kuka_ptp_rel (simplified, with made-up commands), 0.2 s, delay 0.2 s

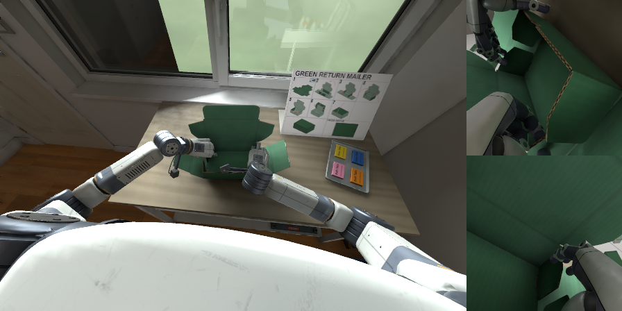R joints 31 21 -72 115 -10 -91 74, 460 -12 791, 21 0 -98, 98 -3 21, 96, tips 15 -23 116, 21 118 116, 3 128 110, -13 117 116, -28 113 96. L joints 12 48 -32 112 58 -50 -56, 487 194 776, 45 7 -89, -16 99 0, 0, tips 16 -37 105, 19 -51 107, 6 -45 62, -10 -43 56, -22 -42 51. Torso joints 678. Base. Head 10 57. Camera 114 11 1377, 54 9 -84, 17 -99 0

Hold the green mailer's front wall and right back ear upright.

R: PTP_REL {A1 -0.08, A2 0.10, A3 -0.06, A4 0.30, A5 -0.15, A6 -0.14, A7 0.06}
L: PTP_REL {A1 0.87, A2 0.69, A3 0.53, A4 1.72, A5 0.23, A6 -1.56, A7 1.49}
L: SET_thumb({thumb_x -3.0, thumb_y 16.0, thumb_z 9.0})
L: SET_index({index_x -3.0, index_y -15.0, index_z 9.0})
